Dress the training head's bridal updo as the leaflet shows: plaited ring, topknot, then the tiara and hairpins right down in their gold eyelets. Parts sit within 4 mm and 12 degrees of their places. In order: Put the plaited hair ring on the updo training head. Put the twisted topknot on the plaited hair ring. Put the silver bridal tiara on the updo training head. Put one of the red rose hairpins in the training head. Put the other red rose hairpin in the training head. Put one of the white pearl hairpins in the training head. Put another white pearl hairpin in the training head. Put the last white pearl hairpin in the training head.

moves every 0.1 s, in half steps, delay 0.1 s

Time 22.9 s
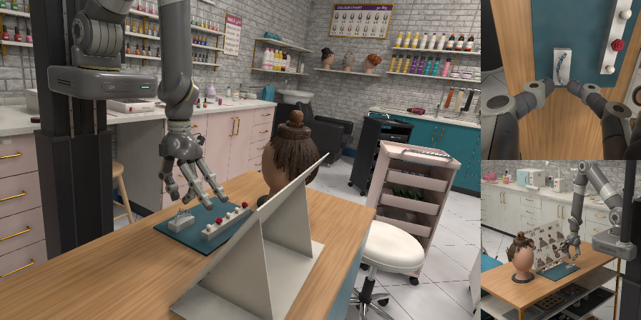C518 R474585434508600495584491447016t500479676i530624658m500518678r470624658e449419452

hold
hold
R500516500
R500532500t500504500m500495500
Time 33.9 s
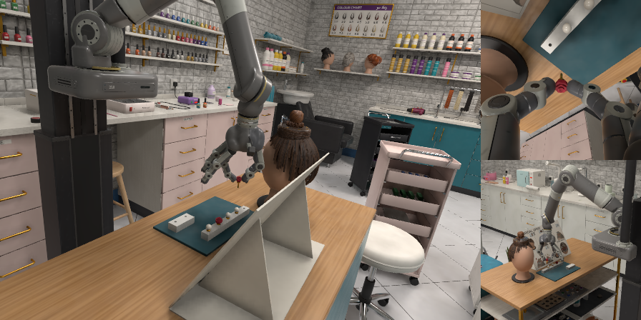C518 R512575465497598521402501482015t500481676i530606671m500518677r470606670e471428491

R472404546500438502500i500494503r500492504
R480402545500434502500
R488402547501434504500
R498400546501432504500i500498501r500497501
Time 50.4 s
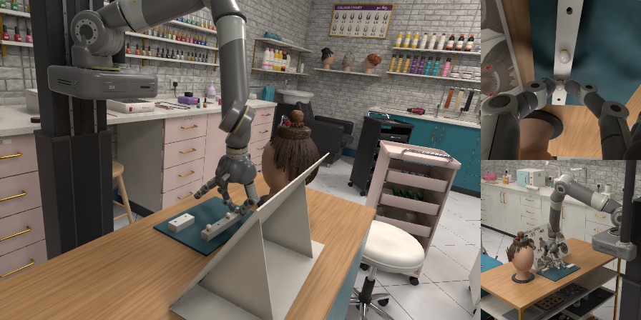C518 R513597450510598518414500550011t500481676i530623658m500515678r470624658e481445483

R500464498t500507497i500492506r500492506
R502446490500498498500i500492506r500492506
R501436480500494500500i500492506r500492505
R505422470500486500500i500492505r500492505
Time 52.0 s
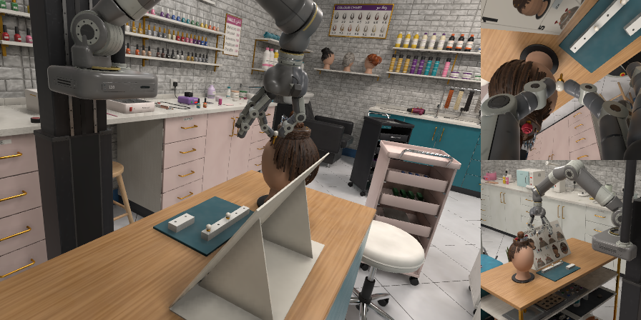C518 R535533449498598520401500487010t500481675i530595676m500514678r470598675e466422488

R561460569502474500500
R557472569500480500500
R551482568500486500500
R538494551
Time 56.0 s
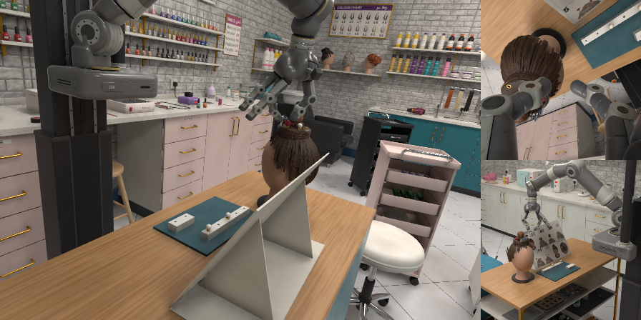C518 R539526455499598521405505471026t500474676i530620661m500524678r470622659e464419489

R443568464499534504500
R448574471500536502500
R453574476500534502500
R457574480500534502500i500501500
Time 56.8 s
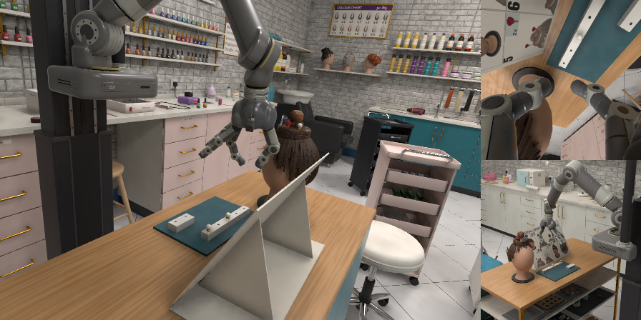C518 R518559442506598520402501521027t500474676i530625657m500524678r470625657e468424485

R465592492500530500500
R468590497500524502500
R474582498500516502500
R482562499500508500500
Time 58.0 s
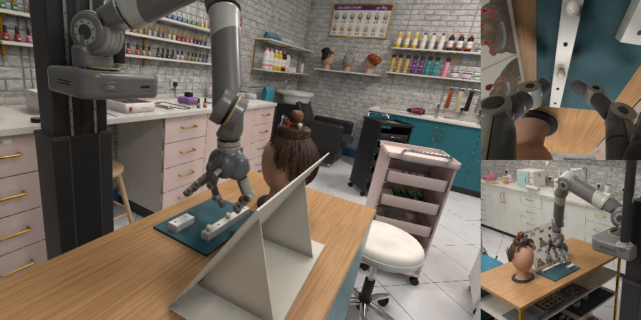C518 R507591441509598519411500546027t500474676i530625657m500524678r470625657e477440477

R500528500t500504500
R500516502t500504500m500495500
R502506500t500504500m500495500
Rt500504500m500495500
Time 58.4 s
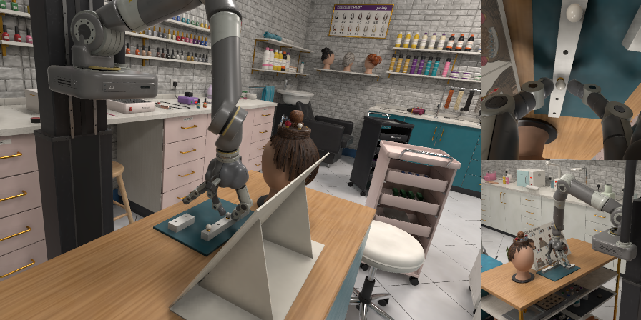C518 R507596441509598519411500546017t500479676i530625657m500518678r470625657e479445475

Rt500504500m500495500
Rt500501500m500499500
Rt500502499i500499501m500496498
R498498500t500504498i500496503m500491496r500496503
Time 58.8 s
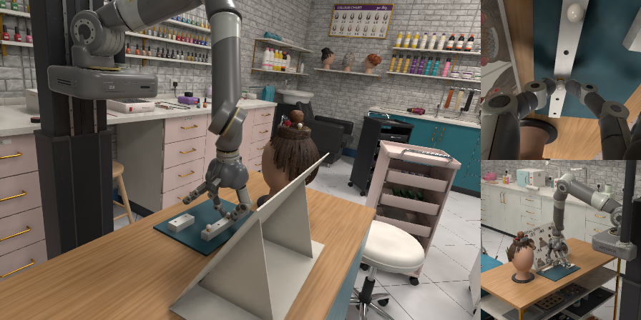C518 R507597441509598519411500546012t500481676i530625657m500516679r470625657e479445475

R498482500t500507497i500492507m500488495r500492507
R500462500r500492507
R506444499500494500500i500492506r500492506
R510432500500486500500i500492506r500492506
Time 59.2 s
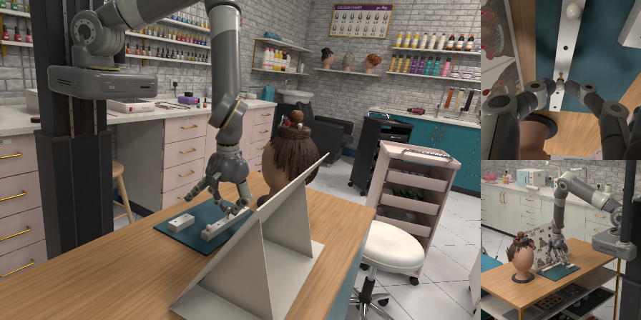C518 R507591440510598519411500545010t500481675i530618663m500514677r470618663e478442476

R523418496500474500500i500492506r500492505
R535410496500464500500i500492505r500492505
R545408496500458502500i500493505r500492505
R553412499500454502500i500497502r500492505
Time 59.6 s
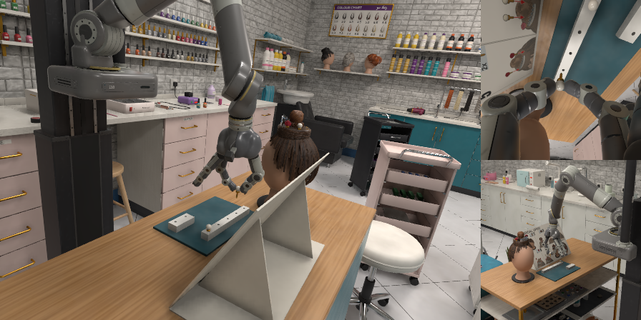C518 R514570440505598520402501521010t500481675i530607671m500514677r470607670e472431481

R559414502502450500500i500496502r500493504
R562416505502446500500i500501499
R566418507500446500500
R569420514500444500500i500506496r500497501
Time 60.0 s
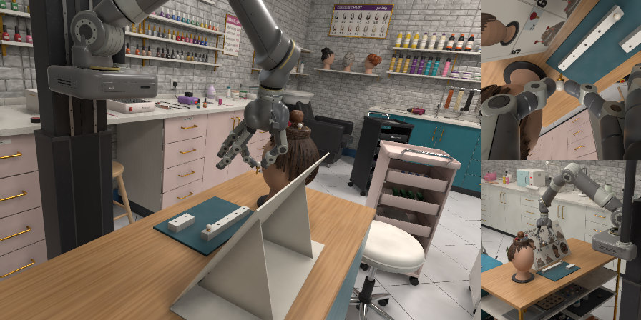C518 R526553440498598520401501486010t500481675i530602674m500514677r470600674e470428482

R567424522500442502500
R569426526500442502500
R569430534502442500500r500497501
R568432540502442500500
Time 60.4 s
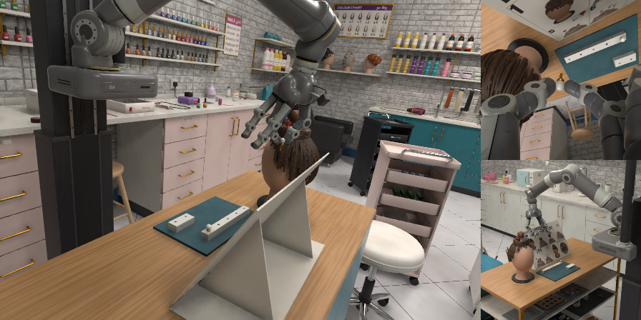C518 R540536445489598517416499446010t500481675i530603674m500514677r470598675e471429483

R565436550502442500500
R563440561502444500500
R557448573502446500500
R551458580500448500500
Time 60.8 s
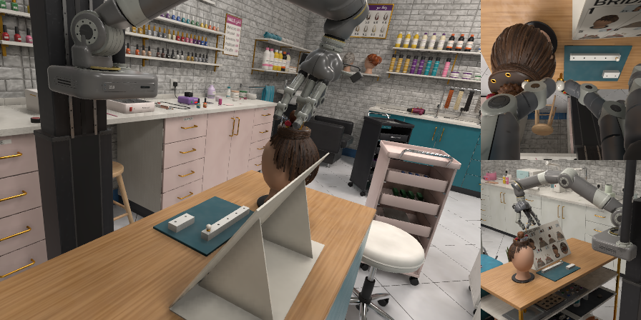C518 R554522456482598511446500416010t500481675i530603674m500514677r470595676e475435484

R543470591500450500500
R534484597502452500500
R522504595502458500500
R511524579502466500500
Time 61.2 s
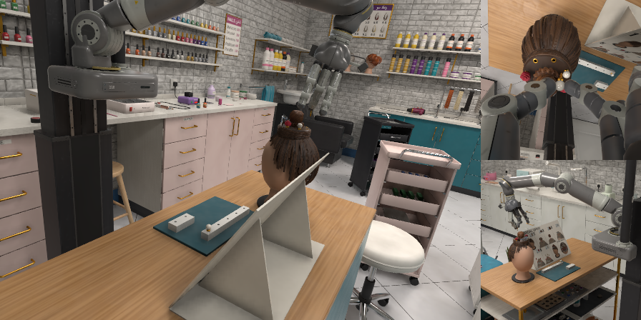C518 R562517476480598504481500402010t500481675i530603674m500514677r470595676e479441491

R503532551502476500500
R502532525500484498500
R501520508
hold
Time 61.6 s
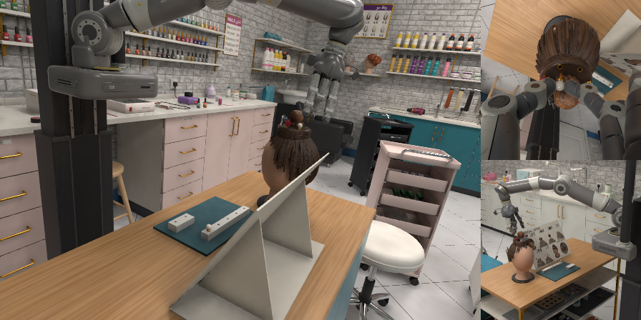C518 R563523486479598500498500400010t500481675i530603674m500514677r470595676e480443497

hold
hold
R500512500
R500522500502500500500
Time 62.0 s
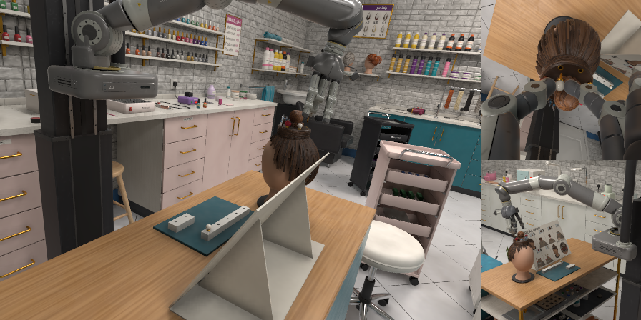C518 R563524486480598500497500400010t500481675i530603674m500514677r470595676e480443497

R500524500
R500522500
R498522500
R498522500
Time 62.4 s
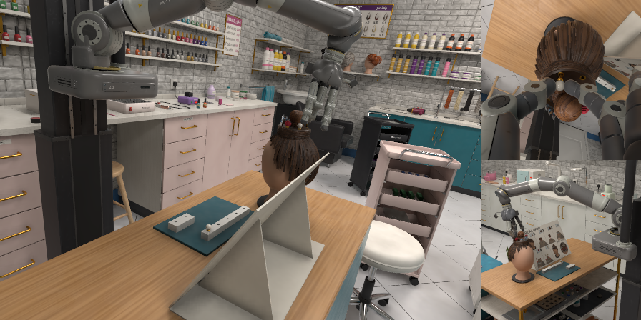C518 R563529486479598501497501400010t500481675i530603674m500514677r470595676e481444497

R500512498
hold
R500500500
hold
Rt500506498i500504497m500493498
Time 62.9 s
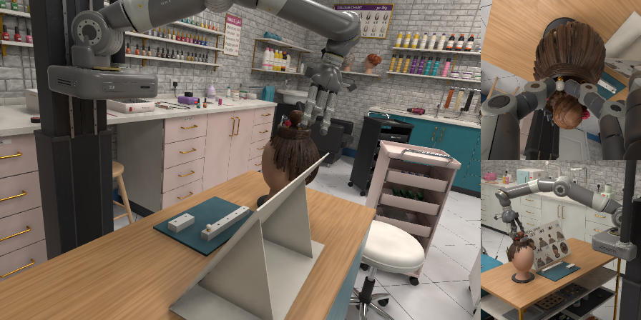C518 R563531486479598501497501400010t500481675i530603674m500514677r470595676e481445497

Rt500502499i500502499m500498499
Rt500499500i500501500m500501500
R500500500t500498500m500502500
Rt500497500m500502500
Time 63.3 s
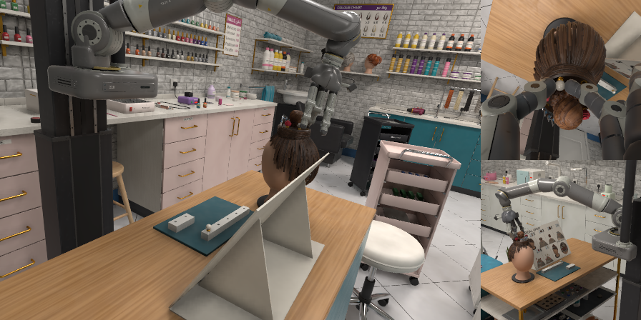C518 R563532486479598501497501400012t500481675i530603674m500515678r470595676e481445497

Ri500499500
Rt500498500i500504498m500503500r500505497
Rt500499500i500503499
Ri500501500r500505498
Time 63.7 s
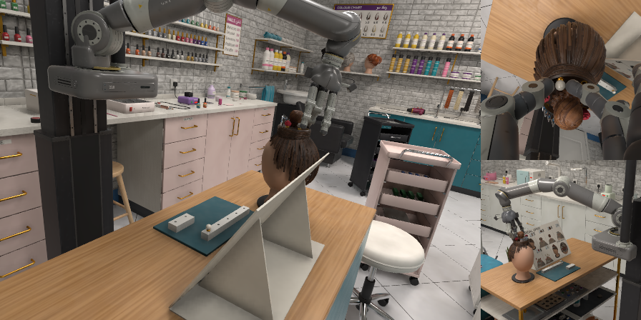C518 R563532486479598501497501400016t500478675i530602674m500517678r470596676e481445497

R500498500t500501500i500502499m500501500
R504480501
R506458501t500497500i500509494m500504500r500509495
R499434494t500496500i500512491r500516490
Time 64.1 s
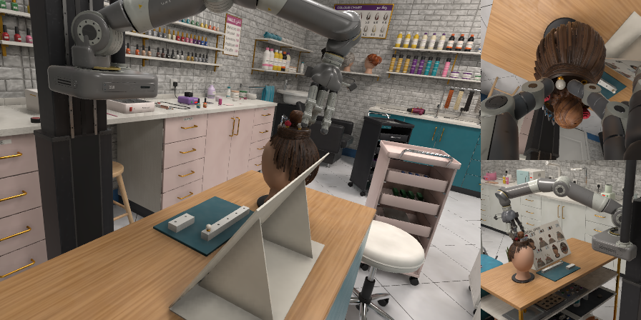C518 R564530486480598501497501400018t500478675i530606672m500519678r470601673e481445497

R487422484i500509494m500504500r500516489
R466430462i500512490r500514489
R447452442500502502500r500510492
R437482430500514502500t500499500
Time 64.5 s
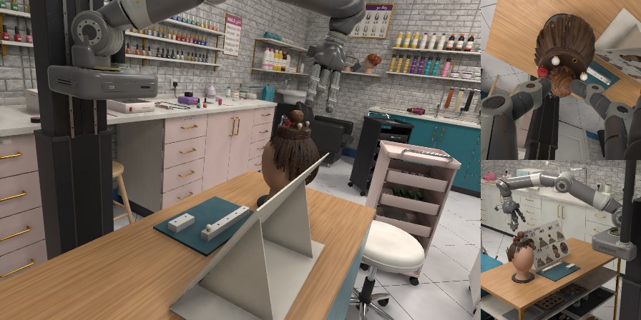C518 R561515482480598501497501400025t500475676i530616665m500523678r470617663e477437496

R434510426500528500500i500505496r500504497
R434530426500538500500
R435540430500542502500
R437548430500546502500
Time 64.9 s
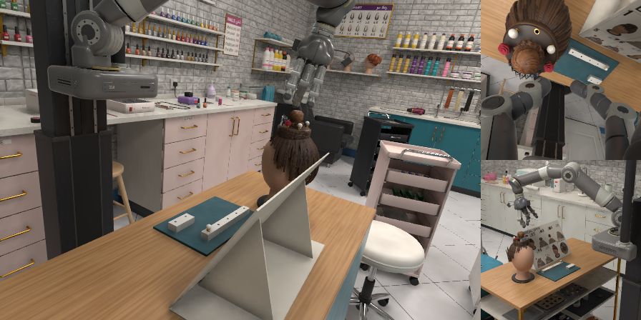C518 R547516466481598505479501402026t500474676i530624657m500524678r470624657e468425491

R438554435500548500500
R438558437500550500500
R439560441500552500500
R443564442498554500500
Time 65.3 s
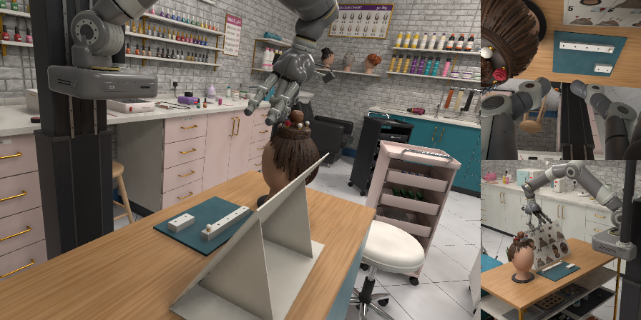C518 R533528452483598512445501417027t500474676i530625657m500524678r470624657e465421486

R445566444498554502500
R442570447500554500500
R444572450500554500500
R446574450498554500500
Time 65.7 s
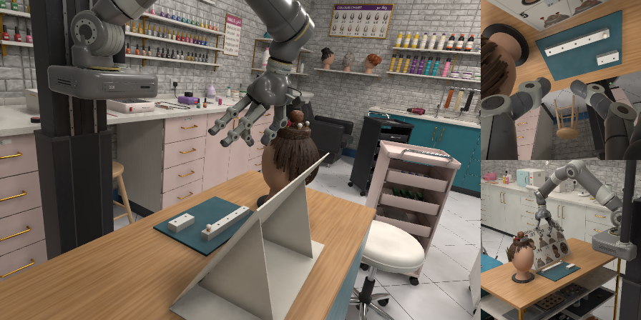C518 R520543440489598518416501446027t500474676i530625657m500524678r470624657e465422481

R447576454498554500500
R448578459498552500500
R448582461498550500500
R449584465500546500500
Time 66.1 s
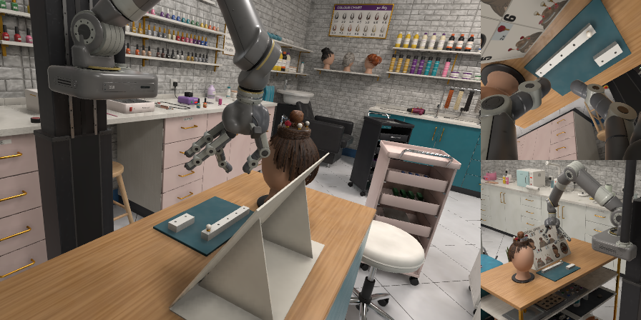C518 R509560430497598521401500485027t500474676i530625657m500524678r470624657e467426475

R452586470500544500500
R459584477498540500500
R466578484498532500500e519544475
R477562490498522500500
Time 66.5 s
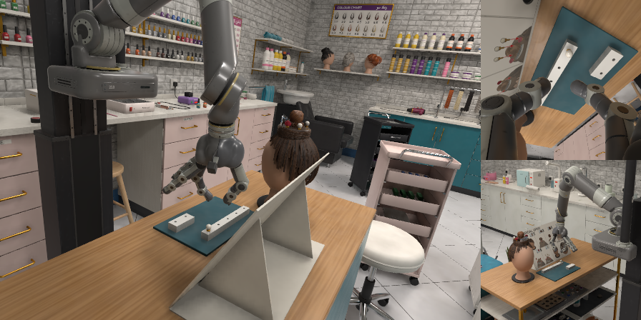C518 R499579423504598521402499519027t500474676i530625657m500524678r470624657e471435466

R487542496498514500500
R494520501
hold
hold
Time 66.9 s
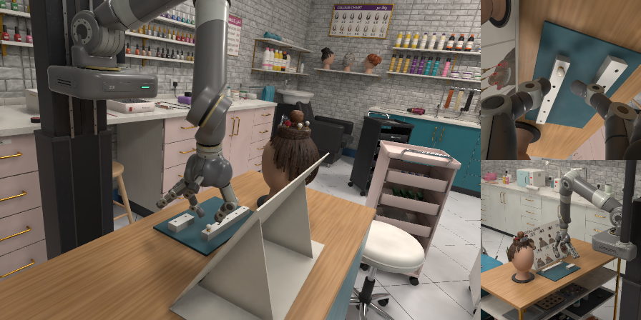C518 R495589421506598520405500531027t500474676i530625657m500524678r470624657e473441463

hold
R502518498
R502534498t500503500m500497500
R502536500t500504500m500496500
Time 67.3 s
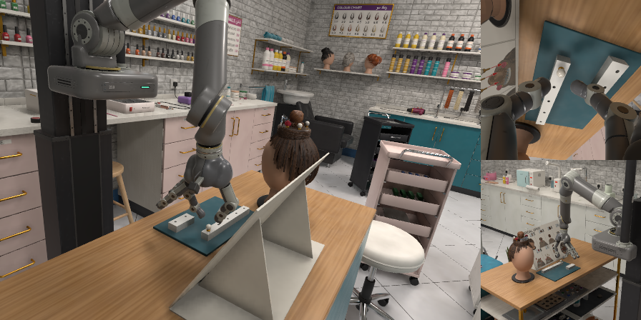C518 R495590421506598520405500530027t500474676i530625657m500524678r470624657e474442463

R500528500m500496500
R498516500t500504500m500496500
R500506500t500504500m500496500
Rt500504500m500496500
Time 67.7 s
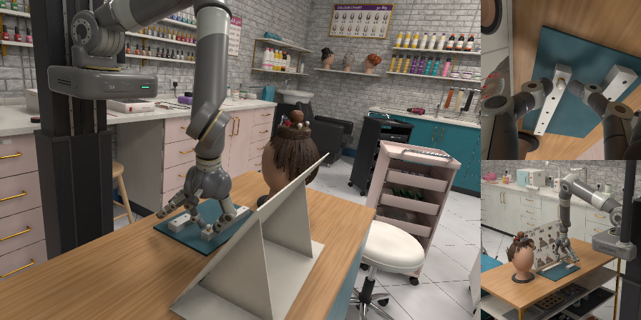C518 R495597421506598520405500530019t500478675i530625657m500520678r470624657e475447461

Rt500504500m500496500
R500500500t500504500m500496500
Rt500499500m500499500
R500498500t500502499i500499501m500495498r500498501
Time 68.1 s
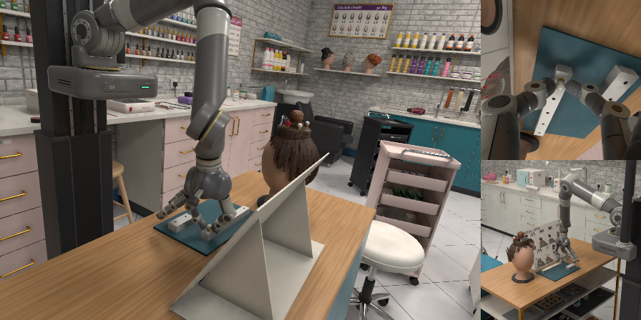C518 R496597421506598520405500530012t500481676i530625657m500517678r470624657e475447461

R500482500t500504498i500496504m500490496r500494505
R502462502t500507497i500491507m500489495r500493506
R511442506i500491507m500490496r500492506
R520430512t500508498i500492506r500492506
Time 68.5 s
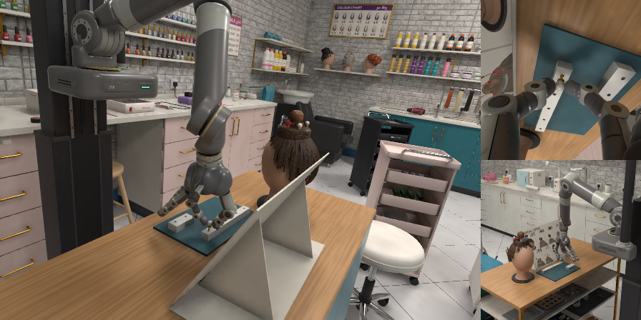C518 R496592421506598519405500530010t500481675i530621661m500514677r470620661e474444462

R533420520i500492506r500492506
R544412526i500492505r500492505
R550410529t500507497i500492505r500492505
R552410531502498500500i500492505r500492505
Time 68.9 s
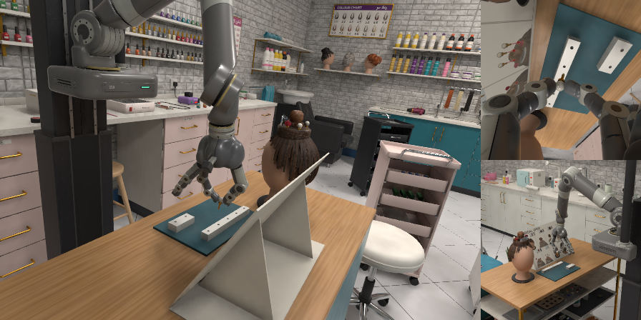C518 R503575425506598519405500530009t500482676i530610668m500514677r470611668e471433472

R553412531502492500500i500492505r500492505
R553414533500482500500i500492504m500491497r500492505
R555418536500474500500
R554424538502466500500
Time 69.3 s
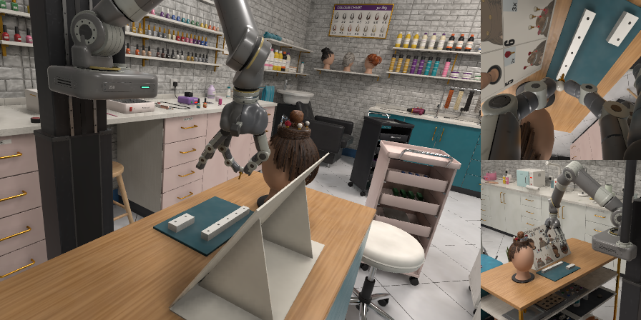C518 R514555432506598520403501524009t500482676i530601674m500514677r470601674e467424481

R553430535502464500500i500496502
R551436535502464502500
R547440534500464500500
R547444534500464500500
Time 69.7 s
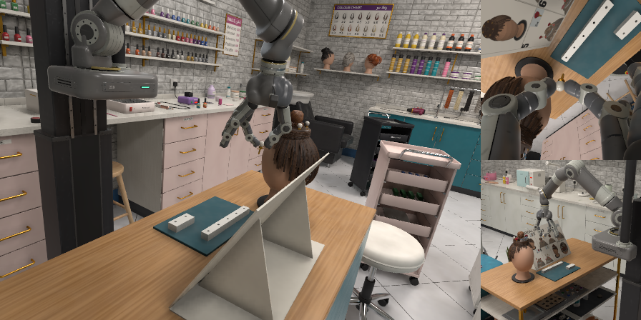C518 R526539441500598521400500498009t500482675i530596676m500514677r470598675e465421485

R549448537502464500500
R548452539502464500500
R550454541500464500500
R549456543500464500500
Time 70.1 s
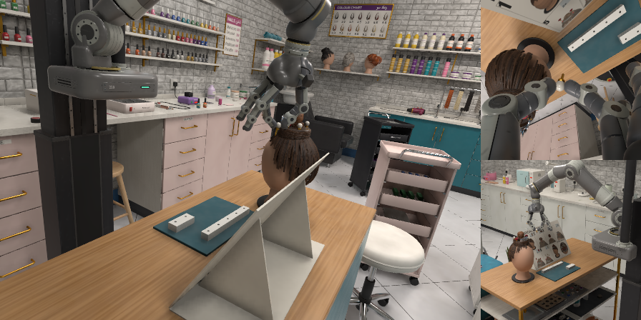C518 R536528449494598520404500471009t500482675i530595677m500514677r470598675e466422487

R553462548502464500500
R554468550502464500500
R557476556500464500500
R560486565500464500500
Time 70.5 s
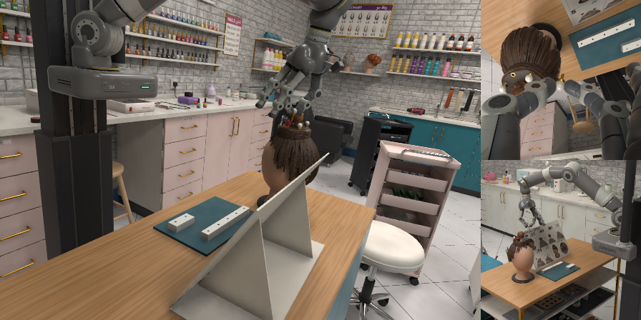C518 R547519459488598517416500445009t500482675i530595677m500514677r470598675e469426489

R557506569500468498500
R552524564502470498500
R535532546502478500500
R518532525500486500500
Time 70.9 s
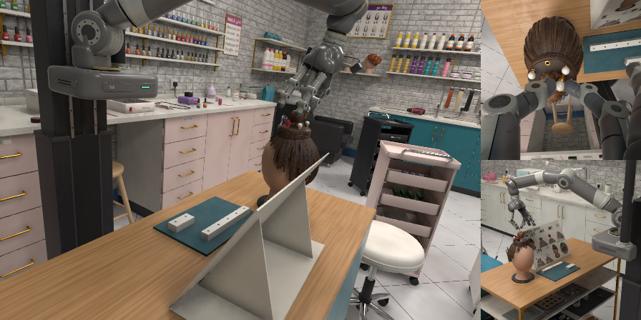C518 R560519473484598514433500426009t500482675i530595677m500514677r470598675e477437491

R506518511500494498500
hold
R498500500
hold
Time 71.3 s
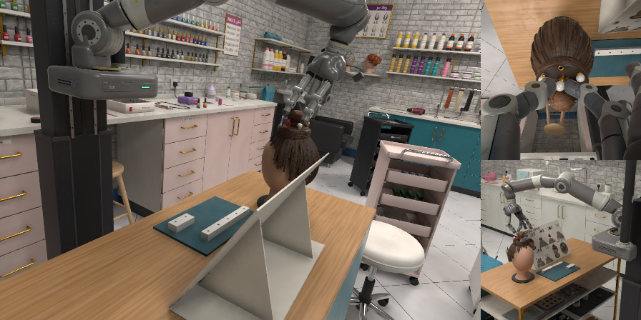C518 R562523477484598513438500422009t500482675i530595677m500514677r470598675e479441493

hold
R500504498505500497500
R500510498510500491500
R498510498512500490500
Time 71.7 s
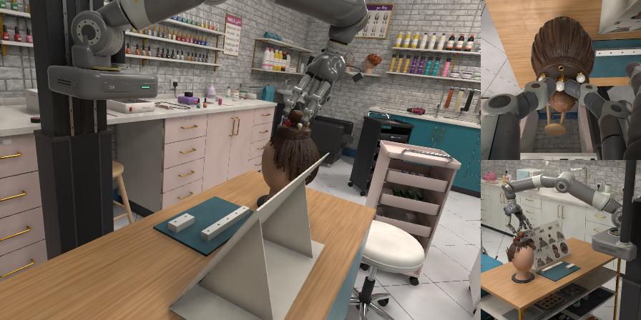C518 R562524477485598514438502422009t500482675i530595677m500514677r470598675e479440492

R498508498510500491500
R500514498505500495500
R500518500
R500522502
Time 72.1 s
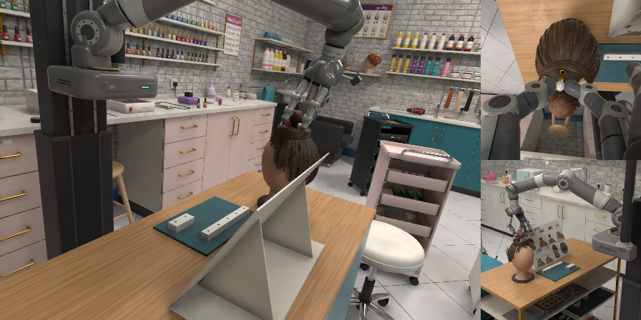C518 R562527476490597521438510422009t500482675i530595677m500514677r470598675e477437490

R500524500
R498516500
Rt500508497m500492498
R500498500
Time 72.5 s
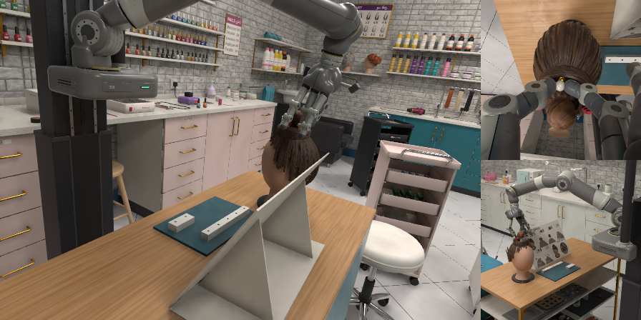C518 R562531476490597521438511422009t500482675i530595677m500514677r470598675e478438490

hold
hold
R500502500t500505498m500493497
Rt500502499m500497499
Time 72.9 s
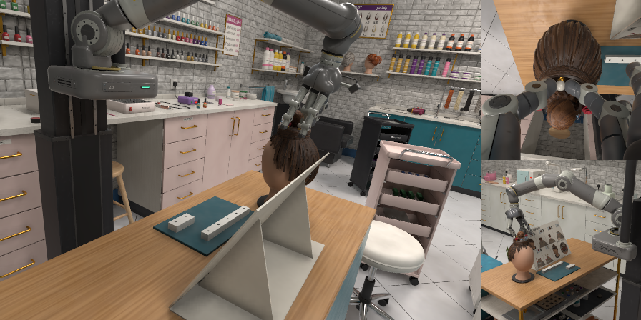C518 R562531476491597521438511422010t500482675i530595677m500515678r470598675e478438490

Rt500499500m500501500
Rt500498500m500502500
R502500498t500497500m500504500
R505498497t500497500
